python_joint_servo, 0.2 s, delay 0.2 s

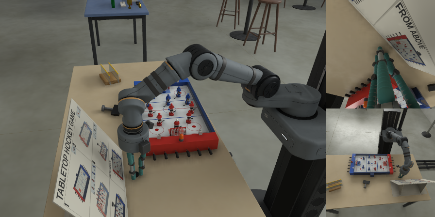R joints 11 -22 58 65 -18 67 -96, 681 66 15, 0 0 -100, 100 -2 0, 21. Torso joints 709. Base. Camera 718 746 739, -16 -82 -55, -98 18 1
arm.servo_j([0.189, -0.391, 1.016, 1.129, -0.320, 1.170, -1.672])
arm.gripper.move(0.021)
torso.move(0.709)
base.move(0.000, 0.000, 0.000)

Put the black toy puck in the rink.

arm.servo_j([0.183, -0.383, 0.979, 1.125, -0.337, 1.221, -1.690])
arm.gripper.move(0.013)
